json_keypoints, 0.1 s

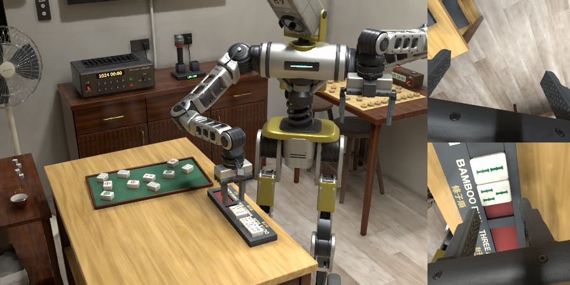R 458 -173 60, 0 0 -100, 62 -78 0, 48. L 506 197 377, 0 0 -100, 0 100 0, 110. Base. Camera 1840 98 903, -88 -21 -42, -22 97 -2
{"right": {"points": [457.4, -172.6, 179.9, 436.7, -145.9, 59.8, 479.0, -199.2, 60.0]}, "left": {"points": [506.2, 197.5, 496.7, 506.1, 262.4, 376.7, 506.2, 132.4, 376.8]}, "base": [0.0, 0.0, 0.000]}

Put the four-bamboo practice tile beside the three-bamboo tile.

{"right": {"points": [427.7, -201.5, 183.9, 404.4, -175.6, 64.1, 450.0, -226.1, 63.7]}, "left": {"points": [506.0, 197.3, 496.8, 506.0, 262.3, 376.8, 506.1, 132.3, 376.8]}}
